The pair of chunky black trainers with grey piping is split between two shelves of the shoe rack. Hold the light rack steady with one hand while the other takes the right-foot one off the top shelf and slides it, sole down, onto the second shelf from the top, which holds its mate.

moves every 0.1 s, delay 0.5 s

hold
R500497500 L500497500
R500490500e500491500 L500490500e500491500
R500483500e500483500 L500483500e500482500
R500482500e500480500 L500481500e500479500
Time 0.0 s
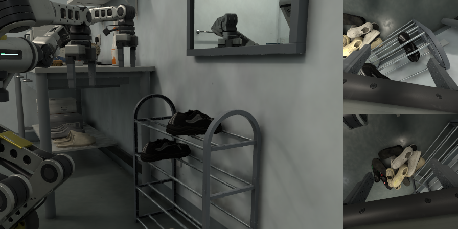C509 R427521518500600500527500596110e407472449 L453507593500600500527500596110e393453632

R500486500e500484500 L500486500e500484500
L500493500e500492501
hold
R500500500
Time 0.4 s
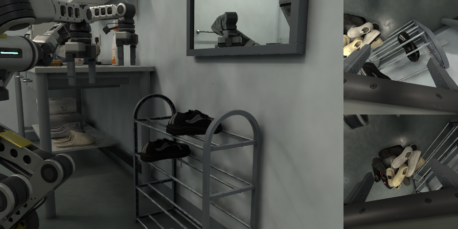C509 R427518518500600500527500596110e407470449 L453503593500600500527500596110e393452632

hold
hold
hold
L500500501
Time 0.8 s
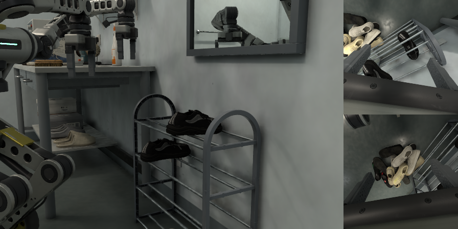C509 R427513518500600500527500596110e407464449 L453499593500600500527500596110e393445632

L500500503499498500500
L501501505499496499500
L501502508498495498500
L501503510497493498500
L501504512496491498500e490508508
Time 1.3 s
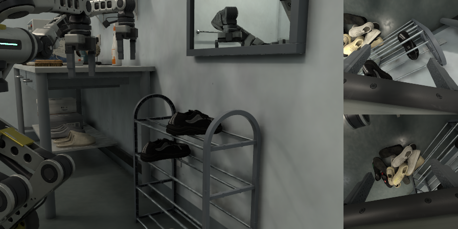C509 R427513518500600500527500596110e407464449 L453499593500600500527500596110e393445632

L501505513495490498500e489509509
L501507514495489498500
L501510514494488498500
L502512512493488498500
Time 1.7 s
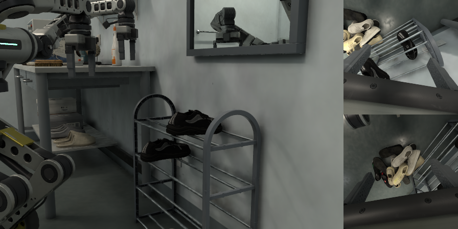C509 R427513518500600500527500596110e407464449 L454499596502600497521502598110e392447634

L503513510492488498500
L504515507492488498500e493525512
L505518503491488499500e496528511
L506520497491489500500e501530509
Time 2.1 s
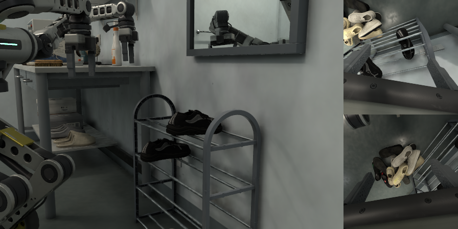C509 R427513518500600500527500596110e407464449 L454502602506599491506509599110e387451639

L507519493491490500500e504530507
L509519488490491500500e506529505
L510519482491493500500e509528503
L511517477492494500500e513526501
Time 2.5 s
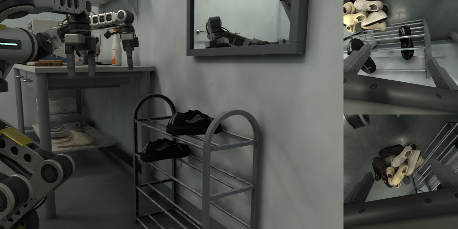C509 R427513518500600500527500596110e407464449 L455507605511598481490520598110e384461644

L512514473492495501500e517523499
L513512470493497501500e520520496
L513510468495498500500e521517494
L512506466496498500500e523514493
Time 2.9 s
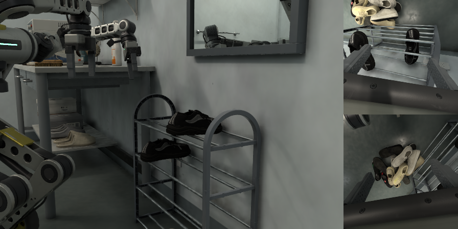C509 R427513518500600500527500596110e407464449 L459515602515594469476534591110e385474647

Re499498500 L511503465497499499500e523508491
L510501466498500499500e522504491
Re499499500 L510498465e524499489
L509497468500501498500e522497489
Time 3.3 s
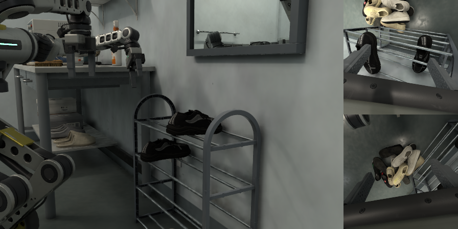C509 R427513518500600500527500596110e407464449 L464523589516590459469544584110e392484646

Re501504500 L507497474501501498500e518495490
L505497476501500498500e516494489
Re501502500 L505495479502500497500e514492491
L504496482502500497500e512492491
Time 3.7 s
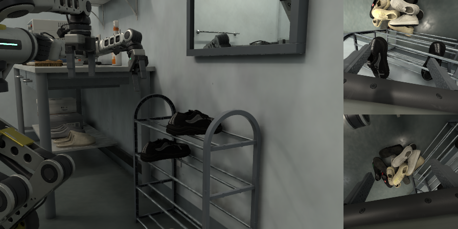C509 R427513518500600500527500596110e407463449 L469524575517588456468548582110e401489643

L504496485502500498500e510491492
L504496488502500498500e509493493
L503496491e506494495
L501498494501500499500e504493496
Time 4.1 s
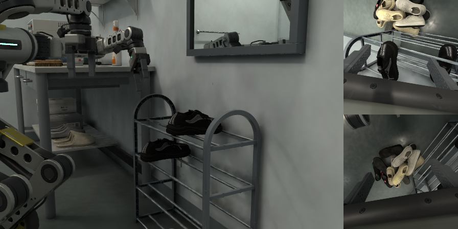C509 R427513518500600500527500596110e407464449 L472522563519588457470547583110e410486638

L501499497501500499500e502495498
Le501499499
L500500499
hold
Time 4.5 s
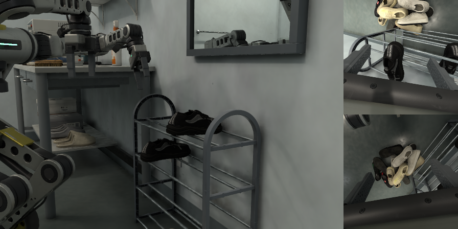C509 R427513518500600500527500596110e407464449 L474521557522589460472545584110e415483634

hold
hold
R510503497500499496460
R521507494500497492460
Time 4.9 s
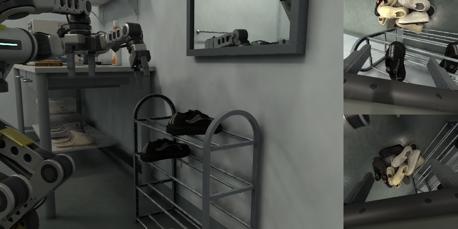C509 R427513518500600500527500596110e407464449 L474520556523589461472545585110e416481633

R533510490500495487460
R542512489499494484480 L501500500
R546513488499494482500 L503501498503499499500
R546513487500494482500 L505502495505498497500
R546512487500494482500 L508503492508496495500
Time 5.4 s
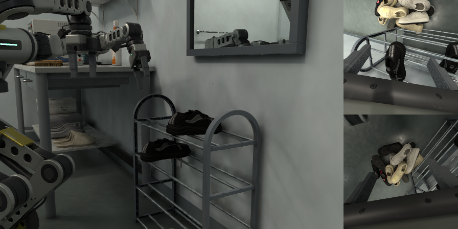C509 R429513518502600500527499596102e407464449 L474520556523589461472545585110e416481633

R546512488499493482500 L512504490511494494500
R547512488499493481500 L513504489513494494500
R547511487500494481500 L513504488513494493500
R545511488500494482500 L513504488512494493500
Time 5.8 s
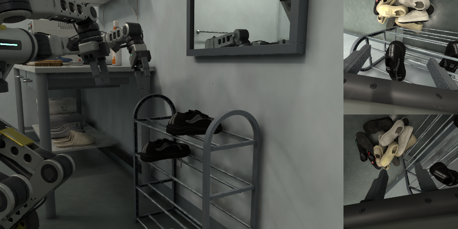C509 R445518513524597500518496598052e407467446 L474520556524589462472544585110e417481632

R545511488500493482500 L514504488512494493500
R545511488500493481500 L514503489513493493500
R545511488500494481500 L513503488513493493500
R545510488500494482500 L513503488513494493500
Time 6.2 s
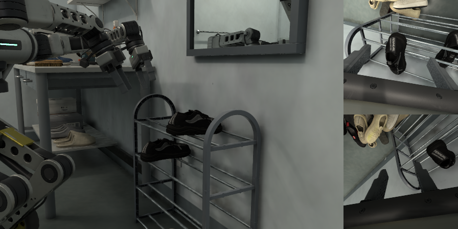C509 R468524507551586503505493600052e407471442 L480522551535592481468531589110e424479625

R545510489499493482500 L513503489513494493500
R544510489499493481500 L512503489512494493500
R542510490500494482500 L510502489511495494500e510494467
R533508492501495486500 L508502492509496496500
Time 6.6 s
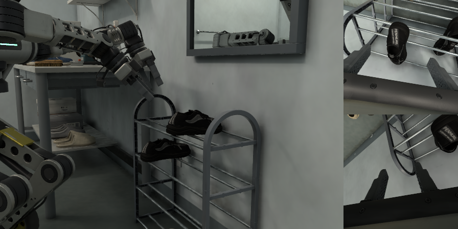C509 R487529502572569509494493600052e407478439 L486524546545589502462518591110e432476613

R523505494500496490500 L506500495506497497500
R512503497500498494500 L503501497
L501500499501500499500
R500499500
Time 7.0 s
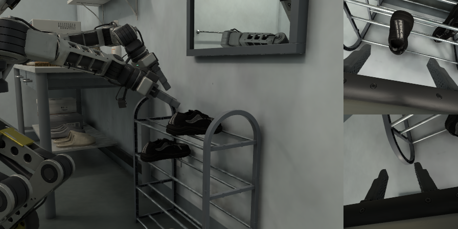C509 R504533498585551515484497599052e408488440 L490525541552583520455506589110e439474599

hold
L500501500
R500505500e501502500 L500505500e500505500
R500513500e501510500 L500513500e500513500
